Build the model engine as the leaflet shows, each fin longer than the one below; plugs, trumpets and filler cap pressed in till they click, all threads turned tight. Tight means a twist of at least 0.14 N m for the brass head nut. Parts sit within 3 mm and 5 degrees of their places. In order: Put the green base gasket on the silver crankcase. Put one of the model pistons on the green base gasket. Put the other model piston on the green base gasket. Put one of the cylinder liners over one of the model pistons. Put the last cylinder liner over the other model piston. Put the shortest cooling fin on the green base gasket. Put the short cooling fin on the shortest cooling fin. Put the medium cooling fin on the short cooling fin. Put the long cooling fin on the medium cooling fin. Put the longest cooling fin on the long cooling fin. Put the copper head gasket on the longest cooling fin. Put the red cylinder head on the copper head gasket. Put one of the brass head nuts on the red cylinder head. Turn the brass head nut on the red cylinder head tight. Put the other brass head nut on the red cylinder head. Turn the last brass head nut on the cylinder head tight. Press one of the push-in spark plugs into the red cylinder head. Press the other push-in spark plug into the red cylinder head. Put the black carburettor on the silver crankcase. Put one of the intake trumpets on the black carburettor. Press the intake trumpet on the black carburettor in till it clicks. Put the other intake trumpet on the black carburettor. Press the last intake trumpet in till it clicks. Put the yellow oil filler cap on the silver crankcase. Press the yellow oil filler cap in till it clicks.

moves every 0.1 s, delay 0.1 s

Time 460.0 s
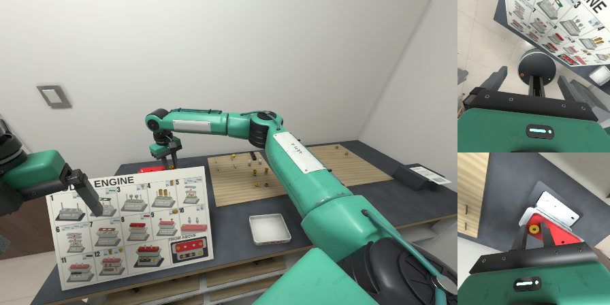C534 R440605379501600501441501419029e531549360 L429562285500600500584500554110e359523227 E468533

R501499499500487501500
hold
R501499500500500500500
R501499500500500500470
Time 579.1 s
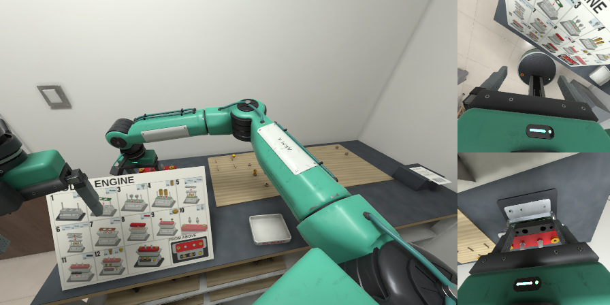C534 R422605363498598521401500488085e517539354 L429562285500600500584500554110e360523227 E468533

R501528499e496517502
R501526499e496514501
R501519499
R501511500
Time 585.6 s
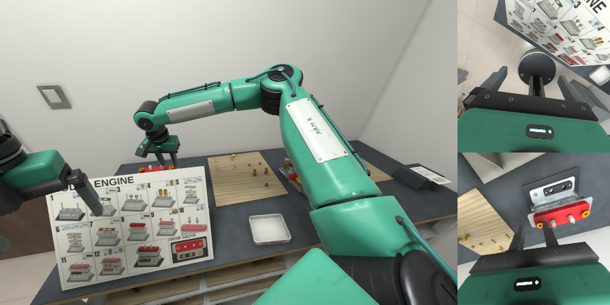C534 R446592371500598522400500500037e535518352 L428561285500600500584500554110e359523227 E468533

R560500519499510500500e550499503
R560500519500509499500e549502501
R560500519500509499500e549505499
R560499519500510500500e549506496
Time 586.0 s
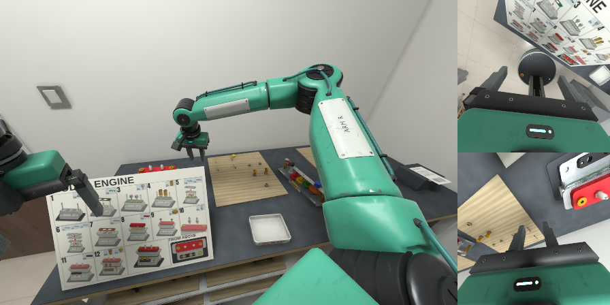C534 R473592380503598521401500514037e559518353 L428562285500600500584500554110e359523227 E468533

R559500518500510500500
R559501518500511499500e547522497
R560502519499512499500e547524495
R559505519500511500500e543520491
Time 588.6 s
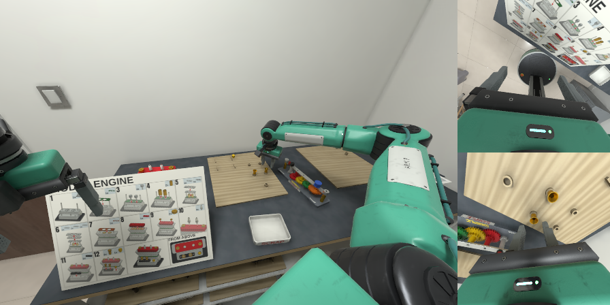C534 R552622407511598517416500554037e618551339 L428561286500600500584500554110e359523227 E468533

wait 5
R499504499
R499509499500500499500
R499511499
R499510499500500499500
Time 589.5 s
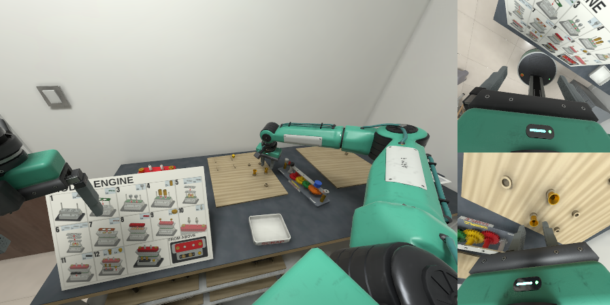C534 R552625407512598517416501554037e617551339 L428561286500600500584500554110e359523227 E468533

R500509498
R500507498e497505503
R500503499e497505503
R500500499
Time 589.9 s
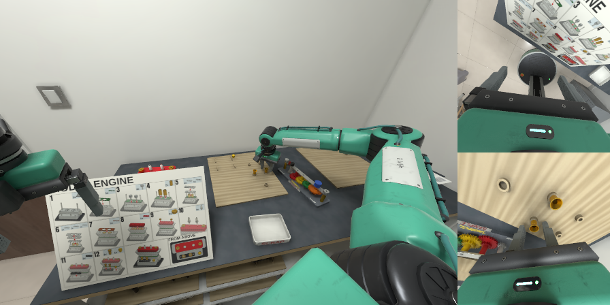C534 R552629407513598517416502554037e616553340 L428561286500600500584500554110e359523227 E468533

hold
R499499498500500500463
hold
hold
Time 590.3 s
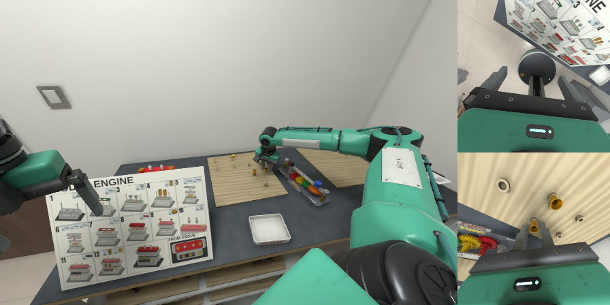C534 R552629407513598517416501554020e616553340 L428562286500600500584500554110e359523227 E468533

hold
R500498499
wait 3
R500493499
R500487499
R500483498
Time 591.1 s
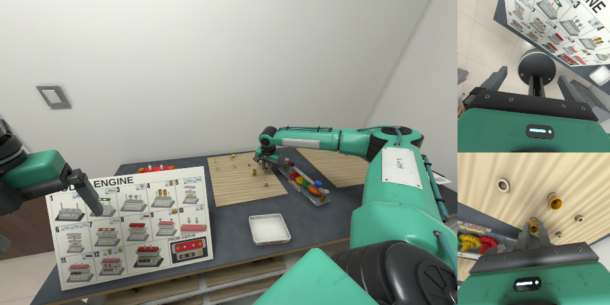C534 R552628407513598517416502554019e616553340 L428562286500600500584500554110e359523227 E468533

R500481499
R500474499
R498466498
R487458495500498500500
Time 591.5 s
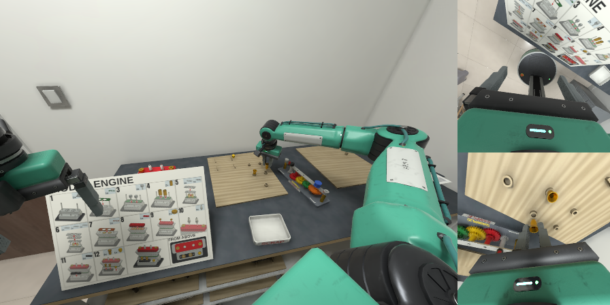C534 R552620407513598517416501554019e617552339 L428562286500600500584500554110e359523227 E468533

R474454490500496500500e487483508
R461457486500494500500
R452463483500493500500
R447470482500493500500
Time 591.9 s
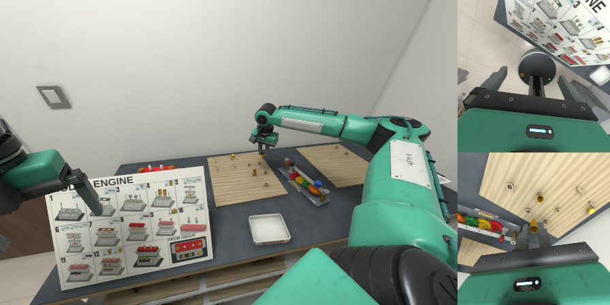C534 R542601404511598518413501549019e613546341 L428561286500600500584500554110e359523227 E468533

R444475481500494500500e464477518
R442480480500495500500
R441484479500494501500
R441489479500491501500
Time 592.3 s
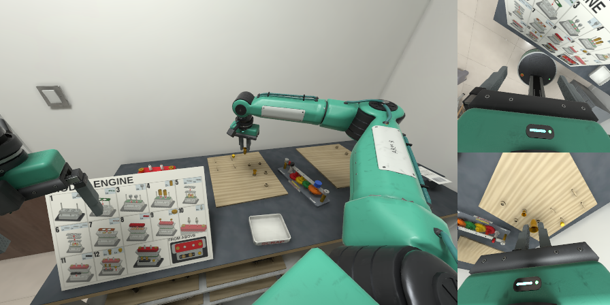C534 R517590396510598519409501541019e598537349 L428561286500600500584500554110e359523227 E468533

R440492480500489501500e454485514
R440495479500488501500e451486512
R439496479500488501500e450489510
R439498479500490500500
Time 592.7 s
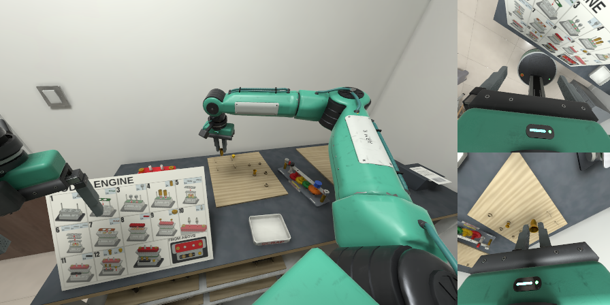C534 R494587388507598520404501529019e579531355 L428562286500600500584500554110e359523227 E468533

R439498480500491501500
R440499479500491501500e446497503
R441499479500491501500e445497500
R440499479501491501500e444499497
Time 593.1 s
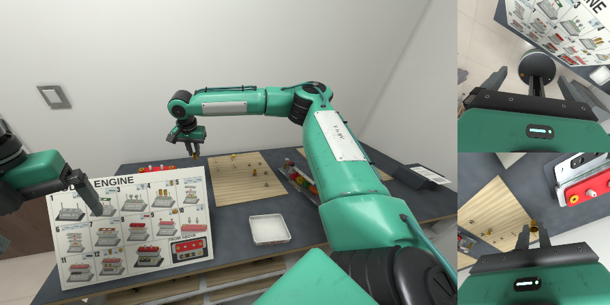C534 R464587378503598520401501512019e555528357 L428561285500600500584500554110e359523227 E468533

R441499480500491501500e444501494
R443498481500491501500e446502491
R446499482500492501500e449505489
R453501484501492501500e455507489
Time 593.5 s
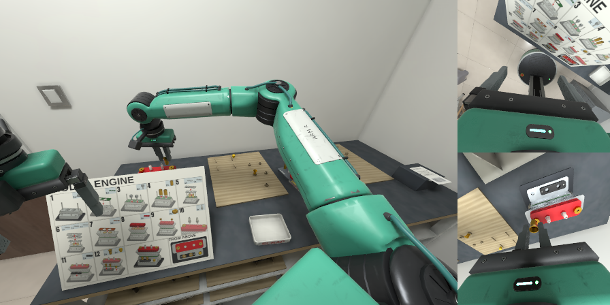C534 R437586369500598520400500498019e531527355 L429561285500600500584500554110e360523227 E468533

R462503487501492501500e464508490
R473511490500495501500e473511493
R482520493e481514496
R491526497e488514499
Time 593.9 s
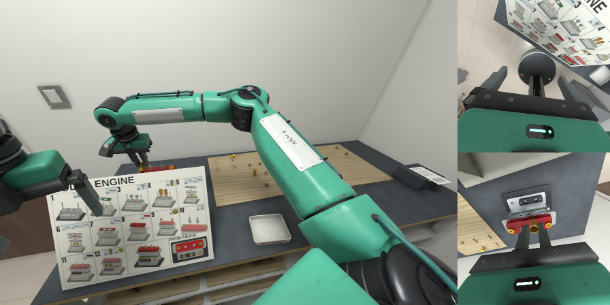C534 R419589363497598520401500487019e515530351 L429562285500600500584500554110e360523227 E468533

R498529499
R501530500
R502531500
R501529500
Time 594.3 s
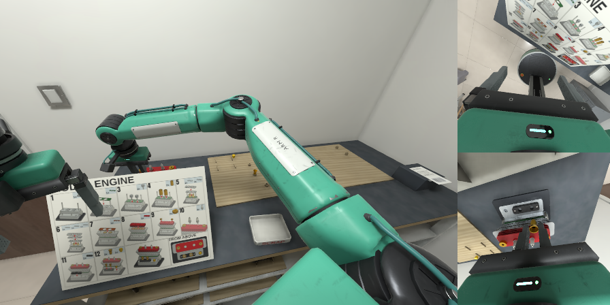C534 R417602362497598520401500487019e512537351 L429562285500600500584500554110e360523227 E468533

R501527499
R501521499e496509500
R501513499e497504499
R501505499e498505500
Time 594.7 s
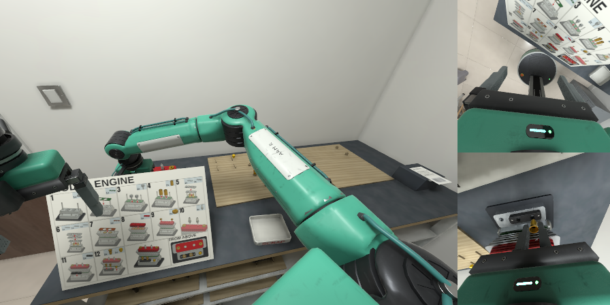C534 R417614362497598520401500487019e511542352 L429562285500600500584500554110e360523227 E468533

hold
hold
hold
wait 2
R503499500
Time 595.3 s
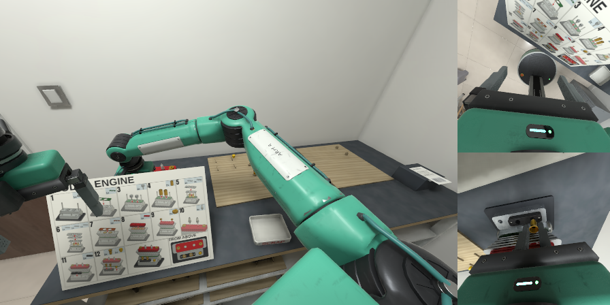C534 R417616362497598520401499487019e511543352 L429562285500600500584500554110e360523227 E468533

hold
hold
R501499500
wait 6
R501503499501500499500
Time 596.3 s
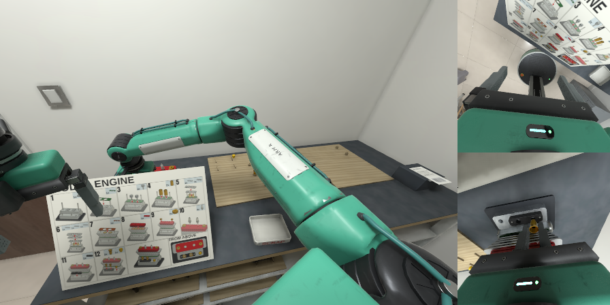C534 R417616363497598520401499487019e511543352 L429562285500600500584500554110e360523227 E468533

R502507498
R501508498501500499500
R501506499
hold
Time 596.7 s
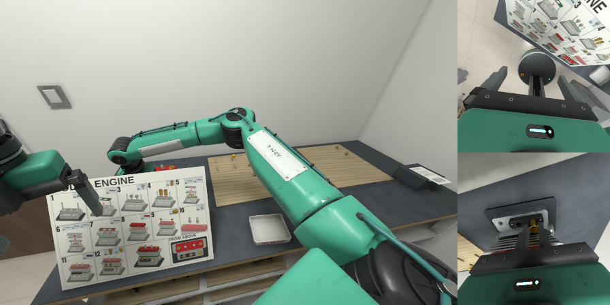C534 R417618362498598521401501487019e510544352 L429562285500600500584500554110e360523227 E468533

R501504500
hold
hold
R501500499
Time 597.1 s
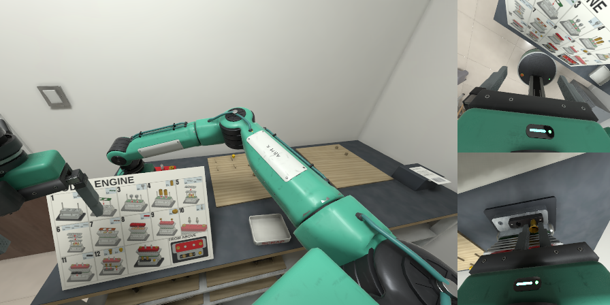C534 R417618363498598522401501487019e510544352 L428562286500600500584500554110e359524227 E468533

R501496499
hold
R502496500
hold
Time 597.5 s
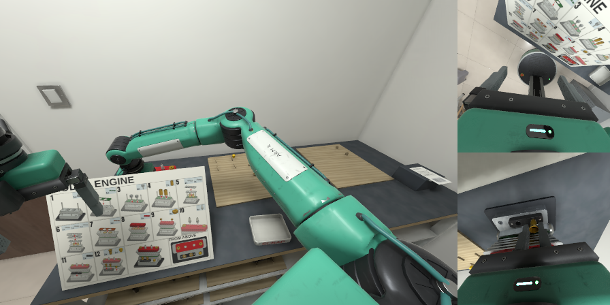C534 R417618362499598521401501487019e510544352 L429562285500600500584500554110e360523227 E468533

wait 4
R501499499
hold
hold
R501501499
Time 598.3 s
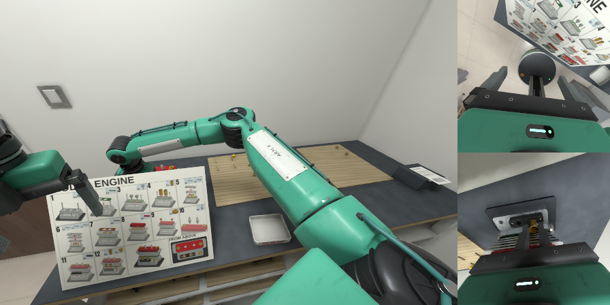C534 R417617362498598521401501487019e510544352 L429562285500600500584500554110e360523227 E468533

R501503499
R501504499
R501504499
hold
